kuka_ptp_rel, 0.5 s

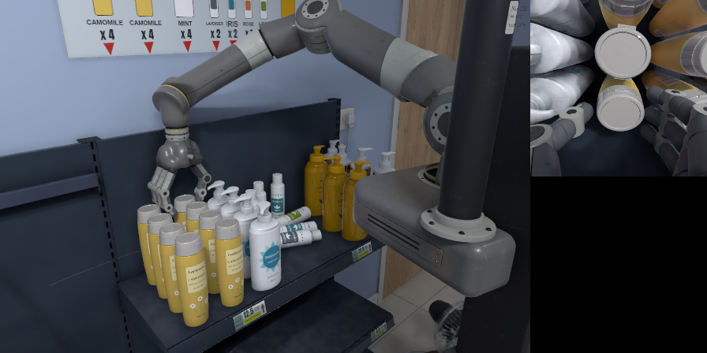R joints -9 60 47 77 -64 73 -63, 589 394 203, -2 2 -100, -25 97 2, 70, tips 0 -47 176, 30 46 178, 0 46 178, -30 45 178. Torso joints 892. Base. Camera -368 568 601, 86 -38 -33, -41 -91 -3

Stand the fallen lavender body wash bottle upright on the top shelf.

PTP_REL {A1 0.59, A2 -4.48, A3 0.31, A4 2.11, A5 1.93, A6 2.04, A7 4.32}
GRIP(68.1)
SET_thumb({thumb_x 0.0, thumb_y 2.4, thumb_z -0.7})
SET_index({index_x 0.0, index_y -2.6, index_z 0.0})
SET_middle({middle_x 0.0, middle_y -2.1, middle_z 0.0})
SET_ring({ring_x 0.0, ring_y -2.2, ring_z 0.0})
